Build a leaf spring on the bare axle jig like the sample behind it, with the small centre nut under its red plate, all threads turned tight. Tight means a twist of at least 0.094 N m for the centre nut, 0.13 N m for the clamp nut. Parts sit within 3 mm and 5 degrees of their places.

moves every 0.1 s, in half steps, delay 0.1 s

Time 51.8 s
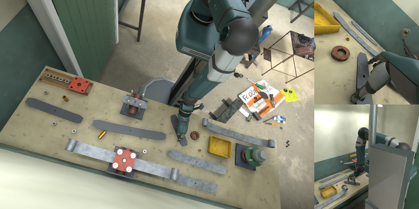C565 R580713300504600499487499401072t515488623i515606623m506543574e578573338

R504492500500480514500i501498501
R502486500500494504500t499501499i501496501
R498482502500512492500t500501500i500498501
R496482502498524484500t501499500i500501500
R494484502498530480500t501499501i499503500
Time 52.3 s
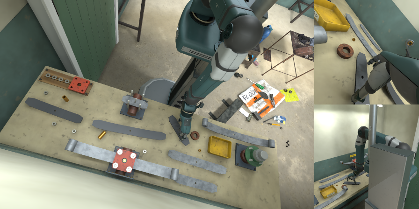C565 R580711300497600499499499400069t514489622i516603624m506543574e579570338

R492488502498530478500
R494490504500526482500
R494494504500520486500
R496496502
R498498500500504498500
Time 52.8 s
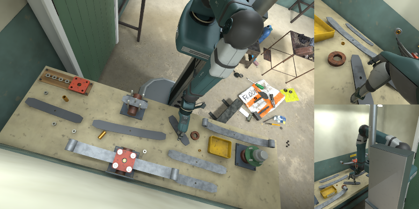C565 R580708300512599497475500403071t515488623i515604624m506543574e577568339

hold
R500500500
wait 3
R498496494494500500500t500511501i500487501
R496492484488500502500
R494484472482498504500t500512500i500488498
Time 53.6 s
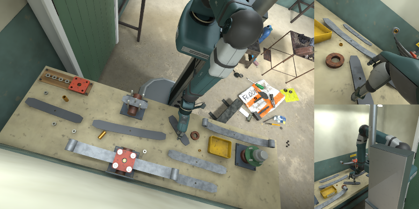C565 R579707299513599494474498404060t515494624i515596626m506543574e577568339

R493480462476498504500t500510496i500495497
R493482466478498504500t500506497i500496494
R496488476484498502500t500504497i500499499
Rt500507502i500494500m500500499
Rt500499500i500500499m500501500
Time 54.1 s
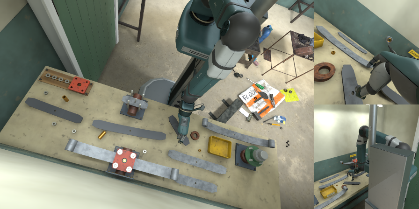C565 R577703291510597478476481405043t516507621i515587622m506543574e576570339

R500500500500500500500t500502498i500499500
Rt500508497i500494500m500500498
Rt500500498i500501500m500500501
Rt499496498i500503498m500500501
Rm500500501
